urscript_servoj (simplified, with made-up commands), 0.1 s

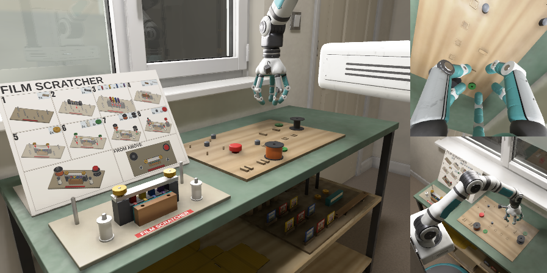R joints 2 47 89 0 44 3, 653 -24 895, 0 0 -100, 100 -10 0, 56, tips 0 -36 147, 34 -11 147, 21 29 147, -21 29 147, -34 -11 147. Torso joints 734. Base. Camera -280 626 1103, 88 -37 -29, -39 -92 -2
servoj([0.0433, 0.8199, 1.5612, 0.0045, 0.7602, 0.0516])
rq_move(165)
set_thumb([0.000, -0.036, 0.147])
set_index([0.034, -0.011, 0.147])
set_middle([0.021, 0.029, 0.147])
set_ring([-0.021, 0.029, 0.147])
set_little([-0.034, -0.011, 0.147])
set_torso([0.734])
set_base([0.000, 0.000, 0.0000])

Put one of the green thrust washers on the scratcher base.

servoj([0.1205, 0.9171, 1.3889, 0.0032, 0.8362, 0.0366])
set_base([0.000, 0.000, -0.0001])
